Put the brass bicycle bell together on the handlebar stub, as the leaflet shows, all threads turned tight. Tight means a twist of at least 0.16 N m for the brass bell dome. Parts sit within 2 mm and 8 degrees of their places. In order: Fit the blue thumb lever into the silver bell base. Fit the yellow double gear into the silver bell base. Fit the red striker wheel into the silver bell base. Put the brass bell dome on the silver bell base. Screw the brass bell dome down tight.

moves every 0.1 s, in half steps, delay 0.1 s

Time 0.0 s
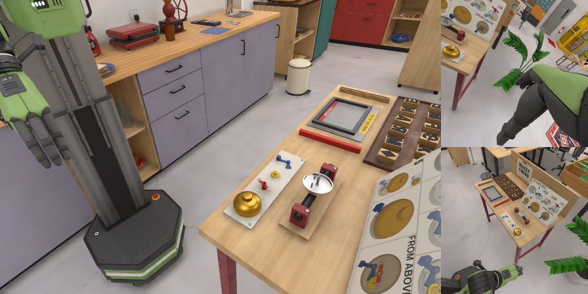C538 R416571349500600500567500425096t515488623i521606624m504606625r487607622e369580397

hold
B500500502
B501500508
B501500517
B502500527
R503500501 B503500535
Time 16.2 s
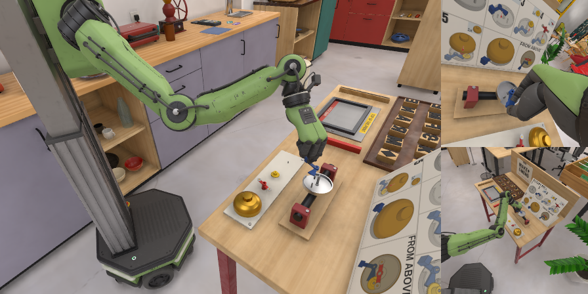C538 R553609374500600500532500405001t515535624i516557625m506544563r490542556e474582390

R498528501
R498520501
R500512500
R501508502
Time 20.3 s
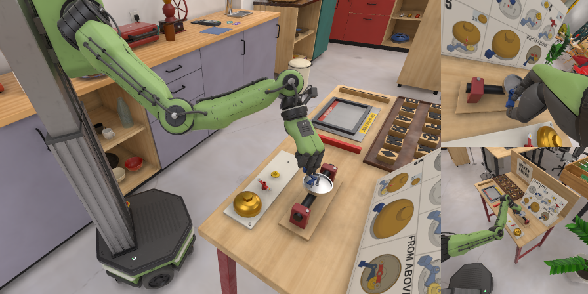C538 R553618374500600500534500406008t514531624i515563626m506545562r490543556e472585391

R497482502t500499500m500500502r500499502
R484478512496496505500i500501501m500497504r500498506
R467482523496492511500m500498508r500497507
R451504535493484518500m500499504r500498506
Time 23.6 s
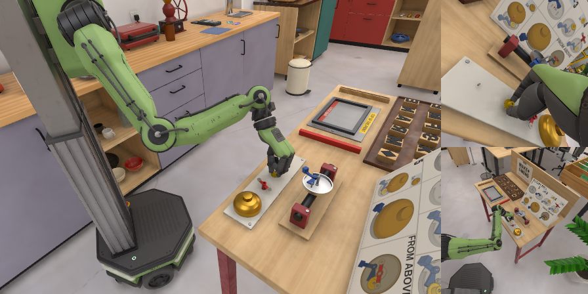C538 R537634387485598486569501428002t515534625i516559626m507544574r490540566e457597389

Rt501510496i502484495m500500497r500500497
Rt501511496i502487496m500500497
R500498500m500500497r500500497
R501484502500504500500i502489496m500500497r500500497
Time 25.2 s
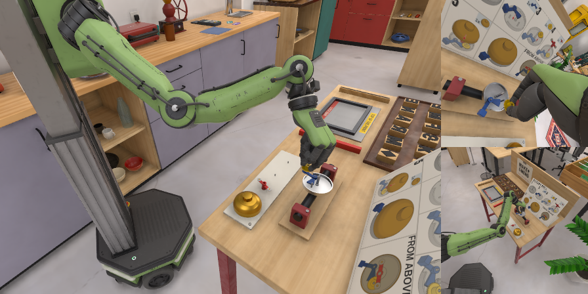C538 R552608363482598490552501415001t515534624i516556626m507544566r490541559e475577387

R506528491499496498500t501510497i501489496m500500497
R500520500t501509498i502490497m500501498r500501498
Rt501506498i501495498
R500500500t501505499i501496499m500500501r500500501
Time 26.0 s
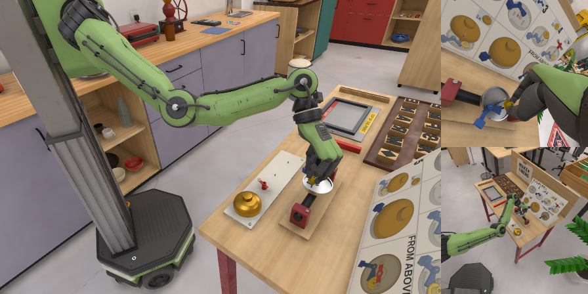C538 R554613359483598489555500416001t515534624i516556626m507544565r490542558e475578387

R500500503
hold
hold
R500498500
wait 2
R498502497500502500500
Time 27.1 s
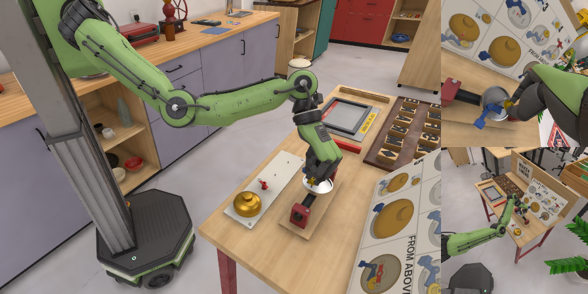C538 R554614359483598490554500416001t515534624i516556626m507544567r490542558e475578387

R500512500500498500500
R500512500
R498512501
R498512501
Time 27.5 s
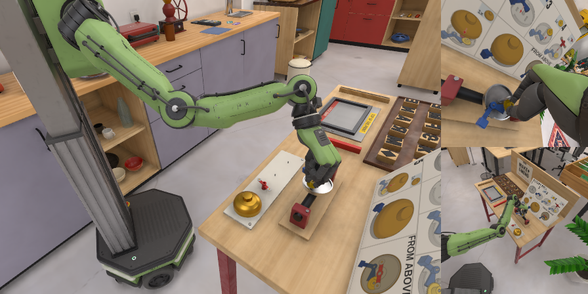C538 R554617359483598489555500416001t515533625i516556626m507544567r490542558e474579388

R500508500
R500504500
hold
hold
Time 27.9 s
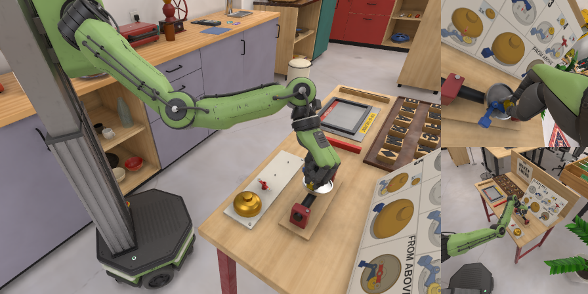C538 R554618359483598489555500416001t515533625i516556626m507544567r490542558e474579388

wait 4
Rt501504499i501497499r500500501
Rt500501500i500499500r500500501
Rt500499500i500501500r500500499
Rt500497500i500502500r500500499
Rt500496500i499504500
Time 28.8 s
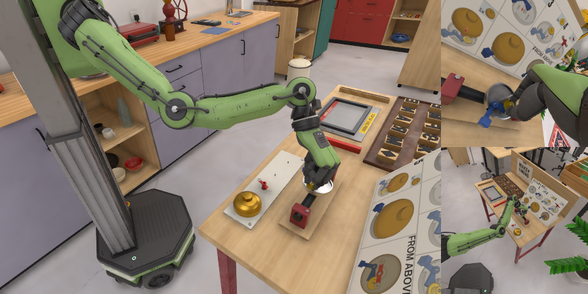C538 R554618359483598489555500416003t515532625i516556626m507544567r490542558e474579388

Rt500495500i499507500m500500501r500500501
Ri499508500m500500502r500499504
Rr500499505
Ri500502500m500500502r500499505
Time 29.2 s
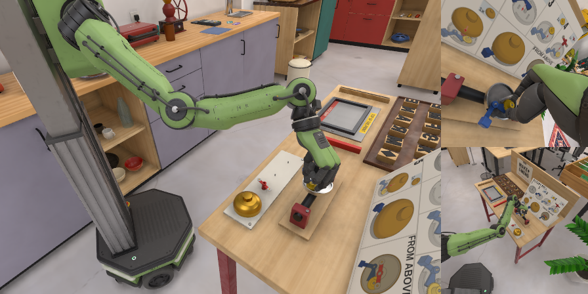C538 R554618359483598489555500416009t515529624i515563626m507544568r490541560e474579388

Rm499500502r500499504
R500498500t499497500i500499500
R500492500m500500502
R495484504498500501500t499497500m500500502r500500501
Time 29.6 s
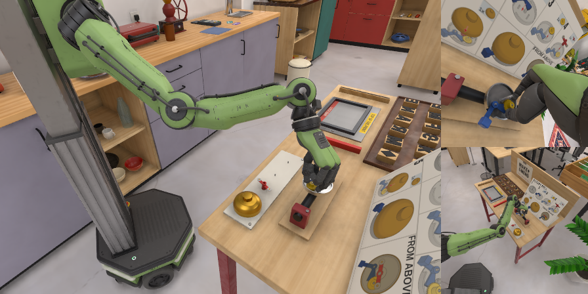C538 R554618359483598489555500416011t515528624i515564626m506544570r490540565e474579388

R483474513495496506500m500500502
R467472523491490512500t500503500m500500502
R450488533488484517500m500500502
R441506538485478519500m500500502
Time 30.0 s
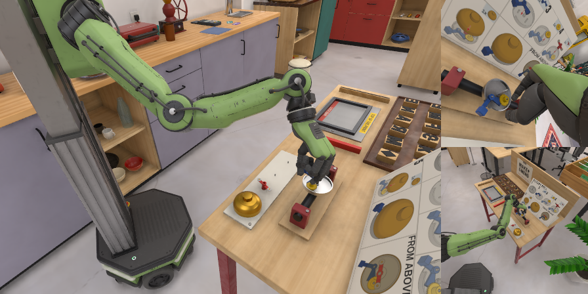C538 R549613362479596484559500419011t515527624i515564626m506544573r490540566e473580386

R439518539485472519500
R442520536486470518500
R447524536487468515500
R451524535487468513500
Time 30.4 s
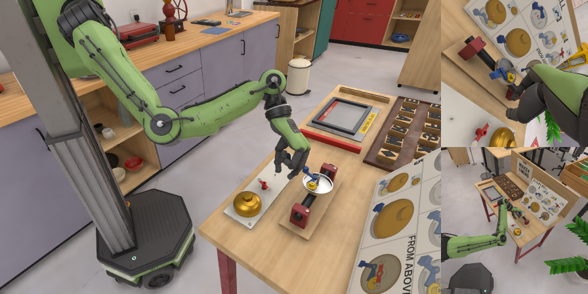C538 R537616369472591469574500432009t515529624i515564626m506544574r490540566e463587382

R457524530490470510500
R467520523492474506500
R476516518494480505500
R484510512495486504500
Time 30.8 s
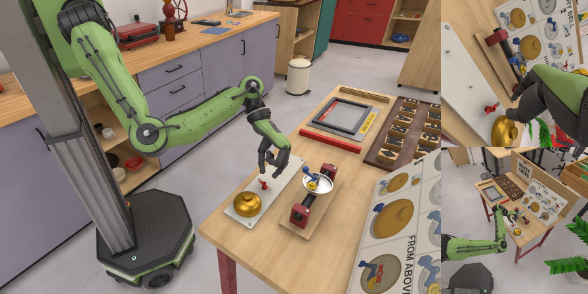C538 R529621374474586456586500449009t515530624i515564626m506544574r490540566e454591378

R493506508498492501500
R498502504
hold
hold
R500504500497490502500t500499500i500501500
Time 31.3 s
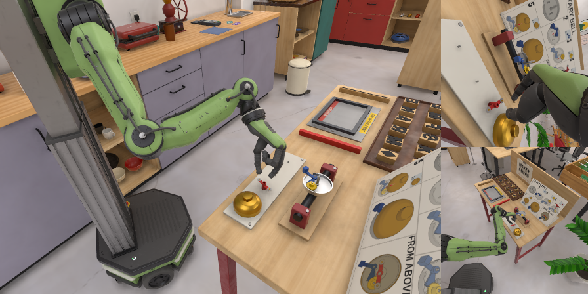C538 R527622375476585454588500453009t515530624i515564626m506544574r490540566e451592377

R498508501495480504500
R497512502492474503500
R498512504491470504500
R498514504490468503500
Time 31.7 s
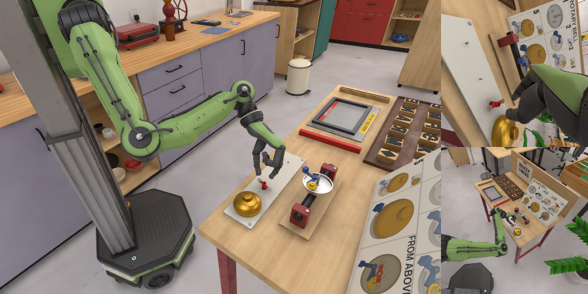C538 R527623375480583448593500464010t515529624i515565626m506544574r490540566e449592375

R496514505490466503500
R496516505491466502500
R496518505491468502500
R495520504493470500500
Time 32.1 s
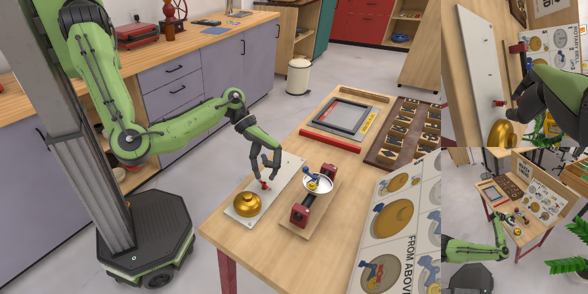C538 R527626376492579439599500487010t515529624i515565626m506544574r490540566e443591370

R497524502494472499500
R497524502497476500500
R498522501500482500500
R498516501
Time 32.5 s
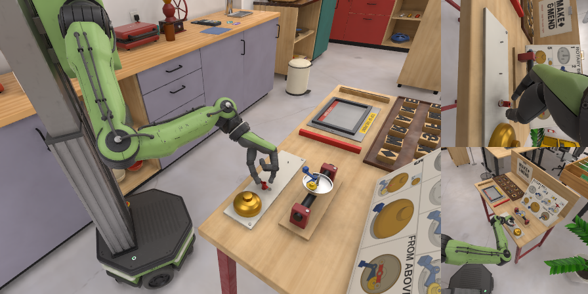C538 R527630376504576435600500507010t515529624i515565626m506544574r490540566e438588366

hold
R500502500500500500500
hold
Rt500504500i500495500
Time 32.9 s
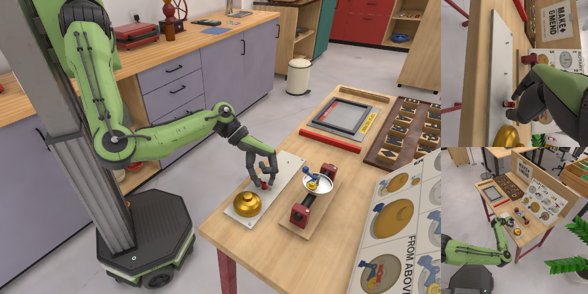C538 R527632376507576435599500511010t515529624i515565626m506544574r490540566e437588365

Rt500505500i500494500
Ri500494500
Rt500504500i501494500
Rt500504500i501494500
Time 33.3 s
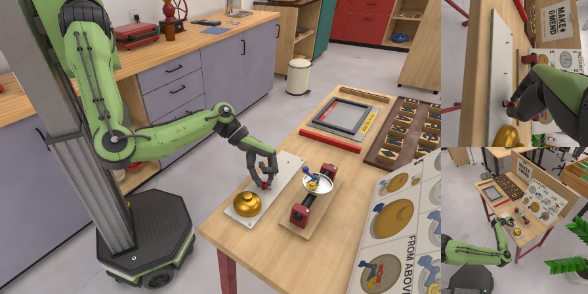C538 R527632376507576435599500511003t515533624i516559626m506544574r490540566e437588365

Rt500504500
Rt501503499i501495498
Rt501508497i501491496m500500498r500500498
R500498500t501512496i502488495m500500497r500500497
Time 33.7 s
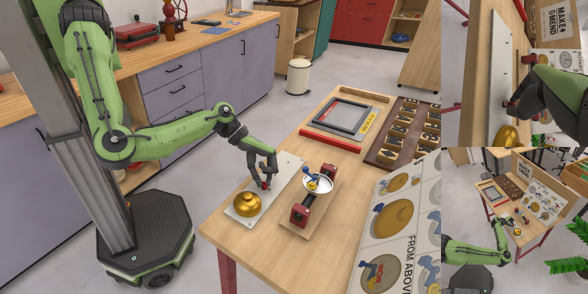C538 R527632376507576435599500511001t515534625i516556626m506544574r490540566e437588365

R501488502500508500500m500500497
R503472500500516500500m500500497r500500497
R510452500500524500500m500500497r500500497
R516436495500530500500m500500497
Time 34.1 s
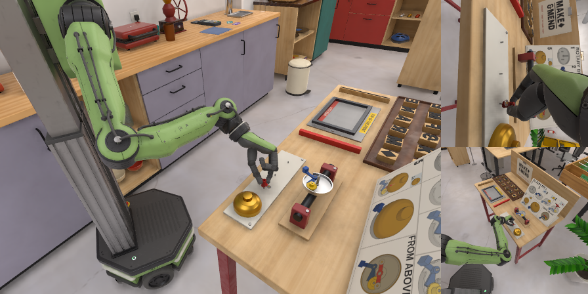C538 R527629376502576435600500503000t515535624i516556625m506544570r490540562e438589366

R533422487500532500500t502512496m500500497r500500497
R547414479500528500500
R559414475498518501500m500500497r500501497
R562422473498510501500
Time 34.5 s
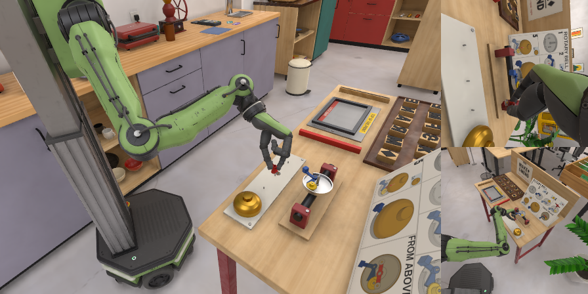C538 R534613373489576436598500483000t515535624i516556626m506544567r490540559e450589372

R573446467500498500500
R583472464499490498500t502511497m500500497r500501499
R580494467499484498500
R568504471499484498500
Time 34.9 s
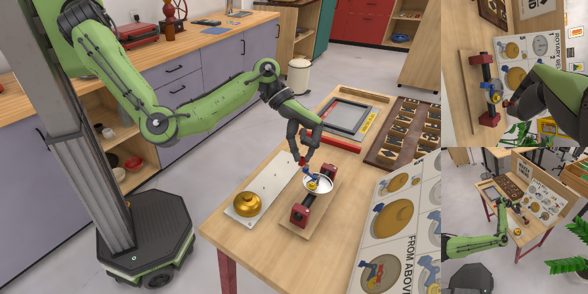C538 R550603366489576436599501484000t515535624i516556626m506544564r490542557e462585379

R545514480499488498500t501512496m500501499r500501499
R523520490499492498500
R509516498
hold
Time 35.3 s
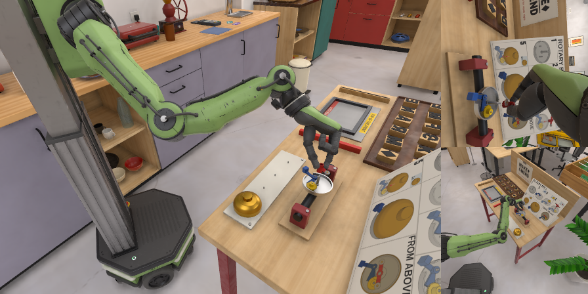C538 R558606363494576435600501492001t515535624i516556626m506545562r490543556e467583382

R500502500
hold
R500500500500500500500
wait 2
R500502500
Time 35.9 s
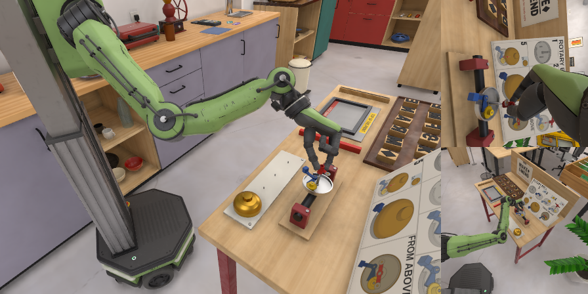C538 R559607363495576435600500492001t515535624i516556626m506545562r490543556e467584382

R502504499
R502508499500498500500
R500510500
R498512501500498500500
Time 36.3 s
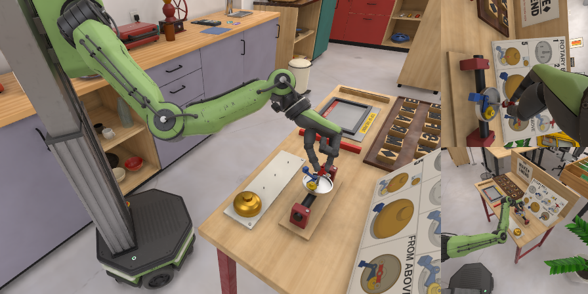C538 R559608363495576435600500493001t515535624i516556626m506545562r490543556e466584383

R498512501
R500512500504506499500
R500510497513518497500
R502506496519526498500
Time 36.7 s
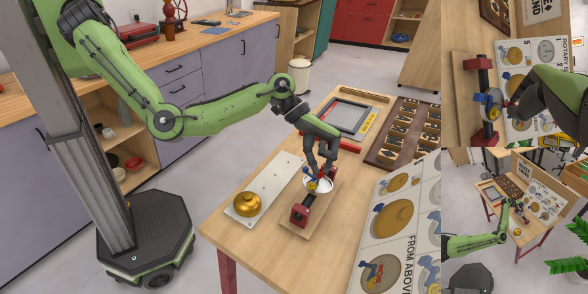C538 R559610363494577437600500490001t515535624i516556626m506545562r490543556e466585383

R503504498520528497500
R502504499519528495500
R499504496518530494500t503511496
R499504496520532493500
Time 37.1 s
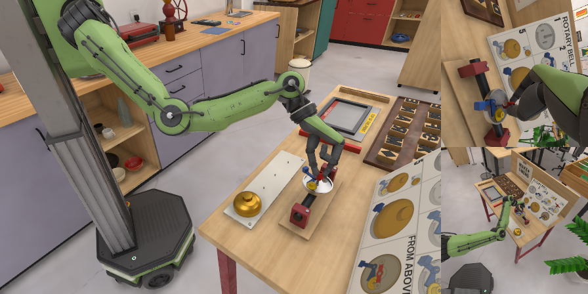C538 R559612362485586451596500470001t515535624i516556626m506545562r490543556e470583386

R502504496520532493500
R500504497518532491500
R499504496517532489500
R499504496516534488500
